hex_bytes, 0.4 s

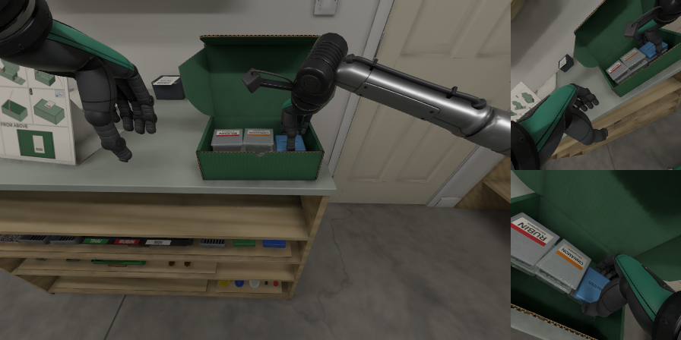R 81 259 410, 0 100 0, 1 0 100, 66, tips 16 5 125, 21 86 125, 4 87 125, -12 87 121, -28 83 109. L -164 136 230, 0 100 1, 1 1 -100, 51, tips 15 -14 125, 21 -80 126, 4 -80 125, -12 -81 122, -27 -83 109. Base. Head 0 24. Camera 1175, 0 65 76, 100 0 0

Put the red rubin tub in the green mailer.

8017F780D8008008003F17FF7A67FF8008468008008368017FF83580080182B800800800800800800800766800800800800800800800800800800800800800800800800800800800800
